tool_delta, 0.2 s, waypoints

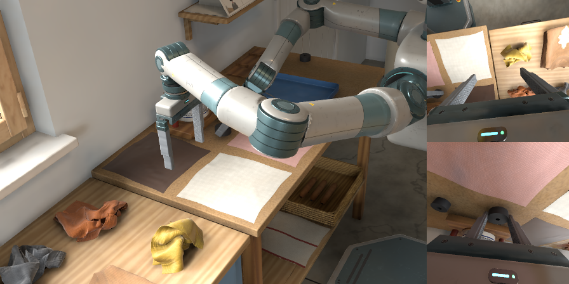R -37 965 1593, -53 82 20, -35 0 -94, 57. L -130 763 1157, 0 100 0, -53 0 -85, 128. Base. Camera 990, -4 54 84, 100 7 0

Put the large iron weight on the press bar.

R473498464500500500490 L501500500500500500500 B500500500
